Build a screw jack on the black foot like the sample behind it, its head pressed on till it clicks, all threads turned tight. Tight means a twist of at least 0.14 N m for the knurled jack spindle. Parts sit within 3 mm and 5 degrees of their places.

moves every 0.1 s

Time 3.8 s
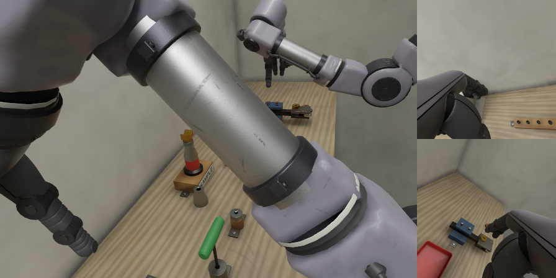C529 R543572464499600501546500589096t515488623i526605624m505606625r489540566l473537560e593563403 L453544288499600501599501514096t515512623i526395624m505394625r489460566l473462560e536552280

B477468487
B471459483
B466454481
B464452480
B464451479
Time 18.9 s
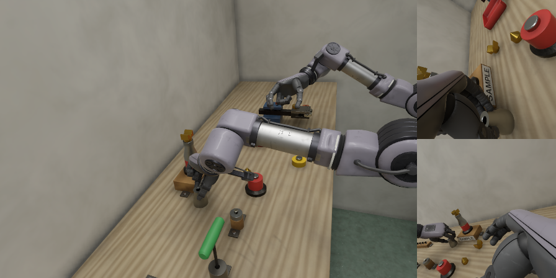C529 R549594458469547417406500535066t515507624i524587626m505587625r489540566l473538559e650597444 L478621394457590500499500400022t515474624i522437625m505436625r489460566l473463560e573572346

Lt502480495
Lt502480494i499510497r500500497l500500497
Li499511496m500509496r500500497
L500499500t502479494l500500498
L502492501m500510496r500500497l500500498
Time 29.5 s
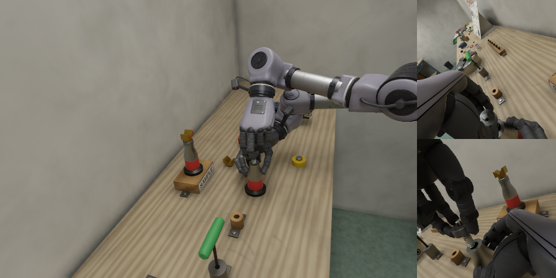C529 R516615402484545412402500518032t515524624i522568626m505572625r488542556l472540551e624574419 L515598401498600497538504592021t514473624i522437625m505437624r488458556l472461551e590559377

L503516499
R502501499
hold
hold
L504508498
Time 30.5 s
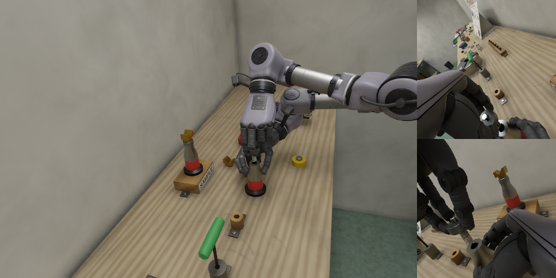C529 R516615402484545412402500518032t515524624i522569626m505572625r488542556l472540551e624575419 L515596400499600497538503592021t515473624i522437625m505436625r488457556l472460551e590558377

Lm500515493
hold
L500501499
L500503499502500500500
L500506499503500500500
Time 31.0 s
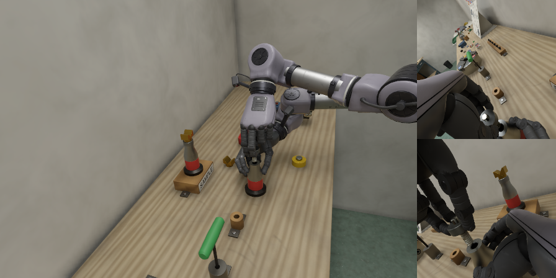C529 R516615402484545412402500518032t515524624i522569626m505572625r488542556l472540551e624575419 L515597400499600498538502592021t515473624i522437625m505436625r488457556l472460551e590559376

L501507500502500500500
L501508500
L500508500
L500509500
L501509499
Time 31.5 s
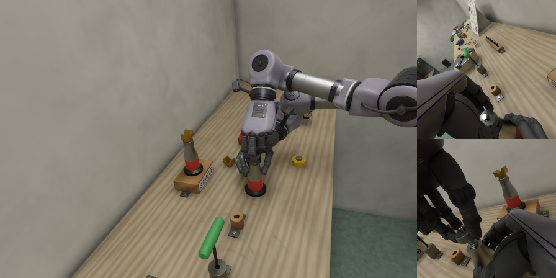C529 R516615402484545412402500518032t515524624i522568626m505572625r488542556l472540551e624575419 L515601401500600500538501592021t515473624i522437625m505436625r488457556l472460551e591562376

L501507499
L500504499
L500502499
hold
hold
L500502500500513500500
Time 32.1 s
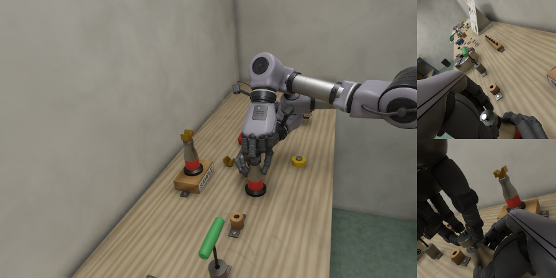C529 R516615402484545412402500518032t515524624i522569626m505572625r488542556l472540551e624575419 L515602401500600500540500592021t515473624i522437625m505436625r488457556l472460551e591562376

L500502500500528500500t503471489i499514495
L501502501500543500500
L500502501500552500500
L500502501499556500500
L500502501499557500500
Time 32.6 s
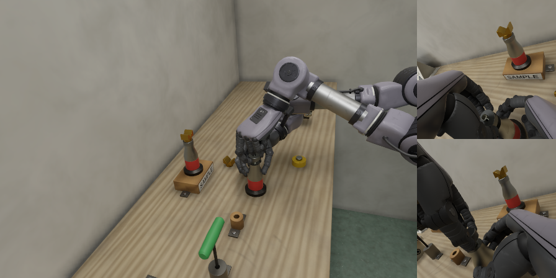C529 R516615402484545412402500518032t515524624i522569626m505572625r488542556l472540551e624575419 L516602401501600500596499527021t514473624i522437625m505437625r488457556l472460551e603585371

L501502500500556501500
L501502500501556501500
L501502500500558500500t504471490i499512496m500514494
L501502501500558500500
L501502501501557500500
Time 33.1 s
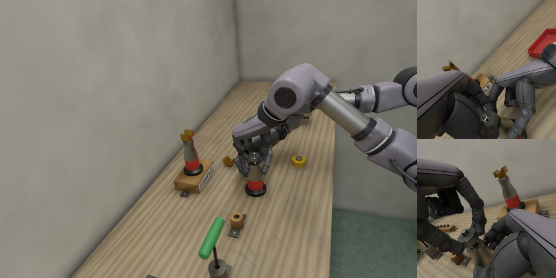C529 R516615402484545412402500518032t515524624i522569626m505572625r488542556l472540551e624575419 L516602401500600499579499439021t515474624i522437625m505437624r488457556l472460551e599593359

L501502500501559500500
L501502500501558500500
L502502500501558499500
L502502499501556499500
L501502499501554499500
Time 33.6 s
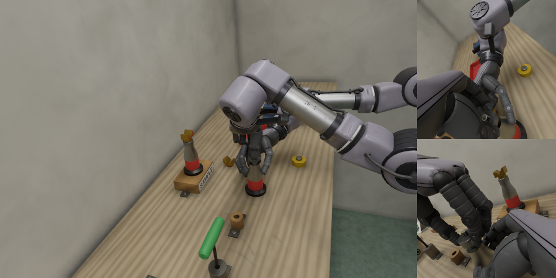C529 R516615402484545412402500518032t515524624i522569626m505572625r488542556l472540551e624575419 L516602401500600499474499403021t516474624i522437625m505437624r488457556l472460551e580580350

L501502499501545499500t501472490
L501502500501535499500
L502501500501522500500
hold
hold
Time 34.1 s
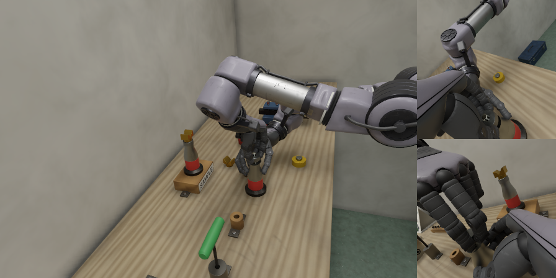C529 R516615402484545412402500518032t515524624i522569626m505572625r488542556l472540551e624575419 L517602401500600500435500424021t515473624i522437625m505437625r488457556l472460551e572558355

hold
Lt501481495i499508498m500509496
L500501500500498500500t500496499i500502499m500502499
L500501500500488500500t500501500i500499500m500499500
L500500500500476500500
L500500500500463500500i500499500
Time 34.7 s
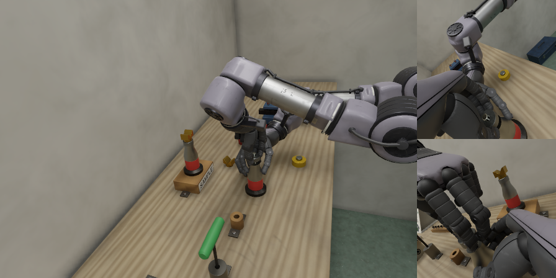C529 R516615402484545412402500518032t515524624i522569626m505572625r488542556l472540551e624575419 L517602401500600500450500413025t515476624i522435625m505435625r488457556l472460551e574567353

L499500500500452500500t501500500m500499500
L500500500500446500500t501503500i500497500m500496500
L500500500500444500500i500495500m500495500r500502504l500501503
L500500500500443500500t500502500r500501505l500501504
L499500500500443501500t500499500r500501505l500501504
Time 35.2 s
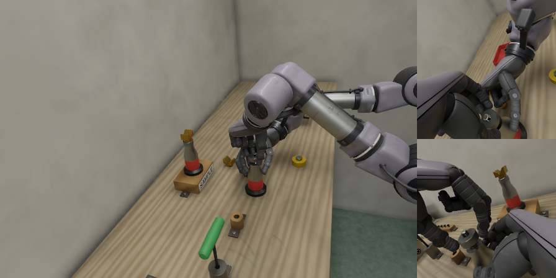C529 R516615402484545412402500518032t515524624i522568626m505572625r488542556l472540551e624575419 L516602401501600500544499410033t516479624i523430625m505431625r488458559l472461554e590590353

Rt504530489i499482494r500501500l500501500 L500500500500443501500r500501505l500501504
L500500499500444500500m500499500r500501504l500501504
L500500499499444500500r500501504l500501503
L501500500498443500500t499499500l500501502
L501500501498444500500
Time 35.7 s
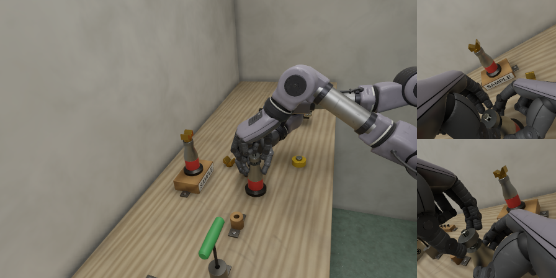C529 R516615402484545412402500518032t515524624i522568625m505572625r488543556l472540551e624575419 L516602400501600502599499485033t516477624i523429625m505430625r489460565l473462559e604591367

L500500500498445500500
L500500500499443500500
L501499500499443501500
L501499500499451501500
L500499499499461500500
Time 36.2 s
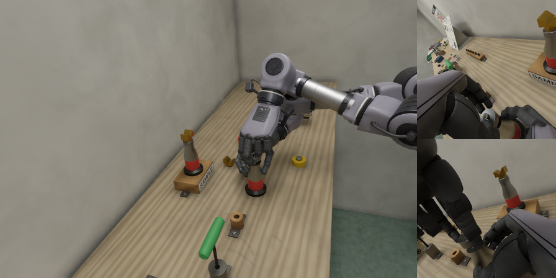C529 R516615402484545412402500518032t515524624i522568625m505572625r488543556l472540551e624575419 L516602401499600501557500582032t515477624i523429625m505429625r489460566l473462559e596572375

L500499499500475500500
L500499499500490500500
hold
L501501500
Lt500499500i500501500
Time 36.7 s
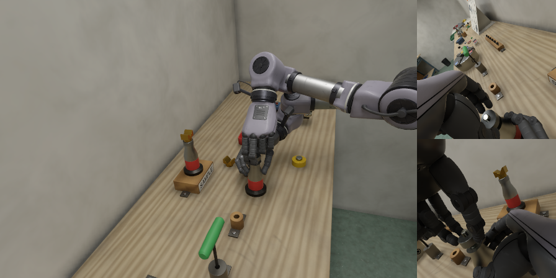C529 R516615402484545412402500518032t515524624i522568625m505572625r488543556l472540551e624575419 L516602400499600500538500593032t515477624i523429625m505429625r489460566l473462559e591563376

L501501500t500496500i500504500m500504500
Lt500495500i500505500
Lt500499500i500505500m500504500
L501501499t500501500i500505500m500504500
L501501499500501500500i500501500m500504501
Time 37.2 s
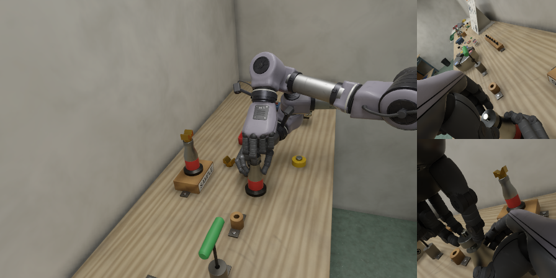C529 R516615402484545412402500518032t515524624i522568625m505572625r488543556l472540551e624575419 L516602400499600500538500593026t515476625i522434626m505434625r489460566l473462559e591563376

Li500499500m500504501
Lm500505500
L501500501500501500500t501490498i500506499m500503498r500500499
L500500501500510500500t501482495i499510497m500507496r500500497l500500498
L500500501500523500500t501481495i499510497m500508496
